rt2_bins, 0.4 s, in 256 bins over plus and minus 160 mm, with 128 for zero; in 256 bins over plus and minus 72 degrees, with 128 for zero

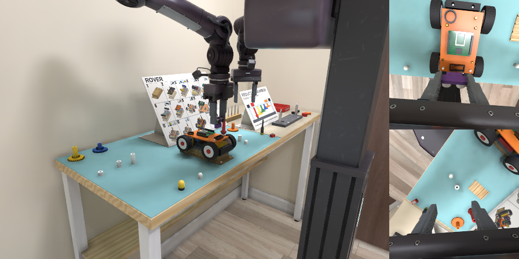R 296 -221 181, 0 0 -100, 71 71 -1, 61. L 271 1 147, 0 0 -100, 1 -100 0, 43. Base. Camera -199 693 364, 61 -74 -29, -77 -64 1

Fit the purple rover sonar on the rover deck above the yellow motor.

0 128 125 127 128 128 128 113 128 126 128 128 128 128 180 128 127 128
